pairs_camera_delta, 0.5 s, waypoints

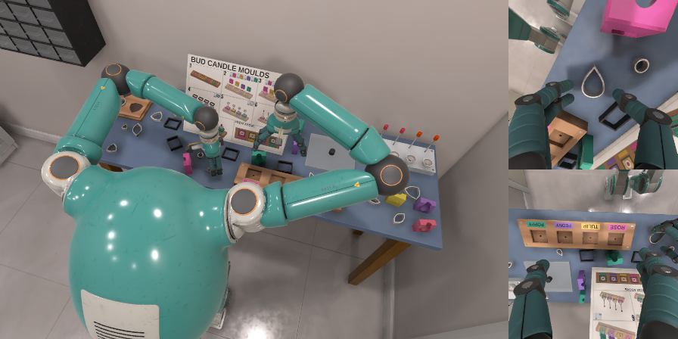R 76 -63 909, -3 55 83, -98 -17 8, 126, tips 0 -75 146, 12 74 147, -12 74 147. L -145 -21 1076, -2 55 84, -28 -80 52, 57, tips 0 37 145, 12 -36 147, -12 -36 147. Base. Camera 929, 3 -56 -83

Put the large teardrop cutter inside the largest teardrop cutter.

R: position x=+0 y=+0 z=+0 | L: position x=-2 y=+12 z=+21 grip=-18 thumb thumb_x=+0 thumb_y=-10 thumb_z=+0 index index_x=+0 index_y=+10 index_z=+0 middle middle_x=+0 middle_y=+10 middle_z=+0 | base forward=+0 left=+0 turn_left=+0.0
